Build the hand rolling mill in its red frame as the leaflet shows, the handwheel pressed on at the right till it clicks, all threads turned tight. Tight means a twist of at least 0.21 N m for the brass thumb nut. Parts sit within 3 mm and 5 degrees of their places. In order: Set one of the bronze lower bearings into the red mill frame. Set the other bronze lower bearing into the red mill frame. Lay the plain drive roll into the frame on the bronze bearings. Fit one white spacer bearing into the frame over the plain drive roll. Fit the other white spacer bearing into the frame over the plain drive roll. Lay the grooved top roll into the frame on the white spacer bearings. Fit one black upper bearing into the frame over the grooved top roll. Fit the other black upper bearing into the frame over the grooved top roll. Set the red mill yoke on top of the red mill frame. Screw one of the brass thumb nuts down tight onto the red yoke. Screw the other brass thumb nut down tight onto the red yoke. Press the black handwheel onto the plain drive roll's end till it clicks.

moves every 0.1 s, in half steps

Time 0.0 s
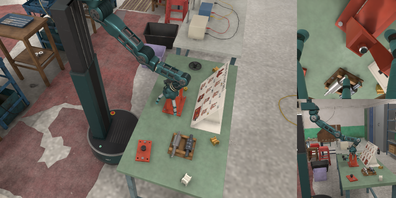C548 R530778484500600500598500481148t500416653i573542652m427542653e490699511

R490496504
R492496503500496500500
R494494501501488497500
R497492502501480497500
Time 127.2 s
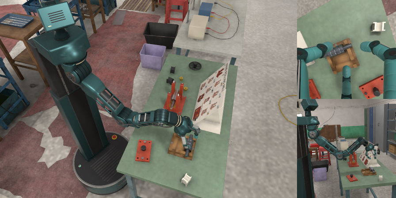C548 R549755400536592485410530469060t500461652i534519652m467519652e462742433

R499524395488516481500
R497528401489514483500
R497532412491512485500
R497532438493510488500
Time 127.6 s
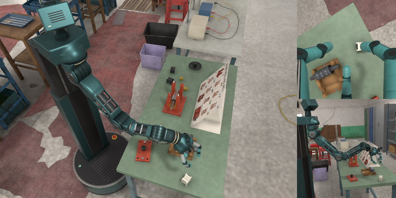C548 R549760380544587476411538475060t500461652i534519652m467519652e457742427

R497530464493508493500
R498518485495504496500
hold
R498500504499500498500
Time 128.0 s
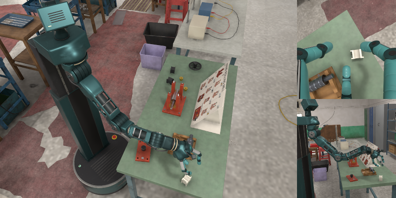C548 R549765372547583471412542478060t500461652i534519652m467519652e456743426

hold
R498496504
R498476504
R498454504
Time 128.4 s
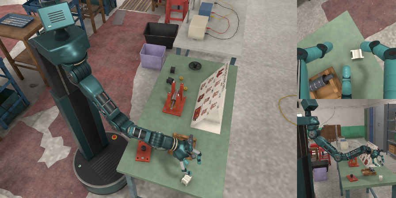C548 R549763373547583471412542478060t500461652i534519652m467519652e456743426

R498432504
R498420504
R498428504
R497450502
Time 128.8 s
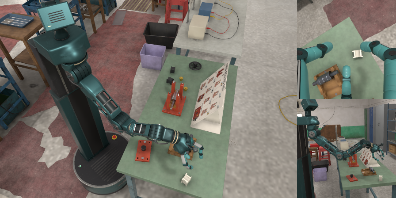C548 R549748373547583470412542478060t500461652i534519652m467519652e459738424

R497474502
hold
hold
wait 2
R499500503
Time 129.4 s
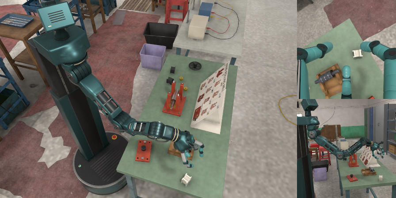C548 R549745373547583470412542478060t500461652i534519652m467519652e460737423

R502502503
hold
R499502503
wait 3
B500500502
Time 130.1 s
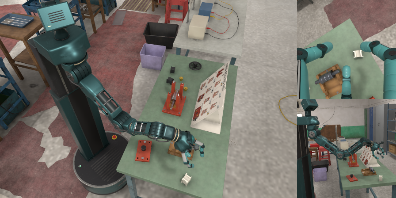C548 R550745373547583470412542478060t500461652i534519652m467519652e460737423

R498500504 B500500506
B500500512
B500500519
B500500525
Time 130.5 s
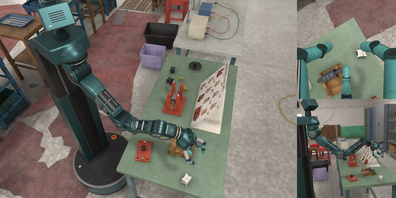C548 R553745378548583472413542475060t500461652i534519652m467519652e462737425

R499500506 B500500531
B500500536
B500500542
B500500547
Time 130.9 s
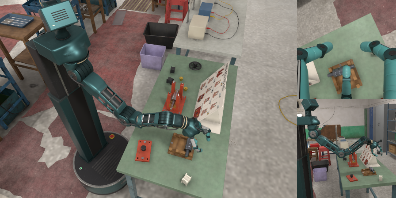C548 R563745395551583477416542466060t500461652i534519652m467519652e467737433

B500500552
R498500504 B500500557
B500500561
B499500565
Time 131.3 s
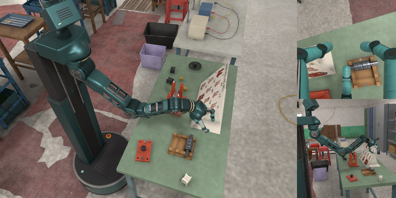C548 R575745425554583486422542453060t500461652i534519652m467519652e474737446

B500500570
B500500574
R497500502 B500500577
B500500580
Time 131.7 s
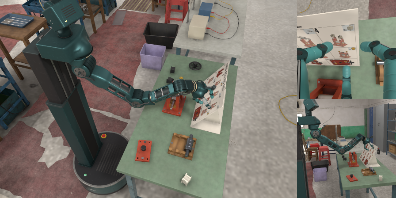C548 R582745465555583498435542437060t500461652i534519652m467519652e479737465

R497500502 B500500582
R497500502500498500500 B499500587
B499500588
B500500587
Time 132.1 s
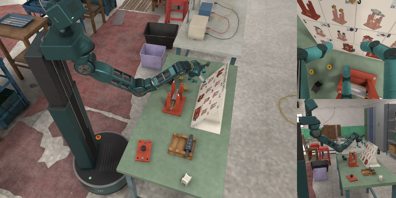C548 R579745513554583512453542423060t500461652i534519652m467519652e480737486

B501500588
B501500588
R497502499 B500500587
B500500586
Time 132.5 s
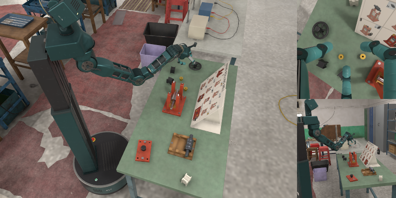C548 R564745559549583525474542413060t500461652i534519652m467519652e475737508

B500500585
B500500584
B500500582
B500500580
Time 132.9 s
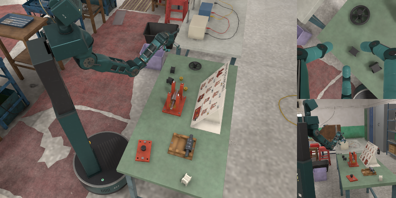C548 R539745599541583537497542409060t500461652i534519652m467519652e466737528

B500500577
B500500573
B500500569
B500500566
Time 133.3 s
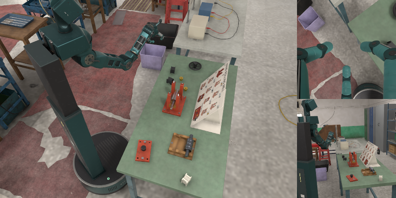C548 R509745628532583545517542411060t500461652i534519652m467519652e453737543

R498500497 B500500562
B500500557
B499500553
R493506511 B500500548
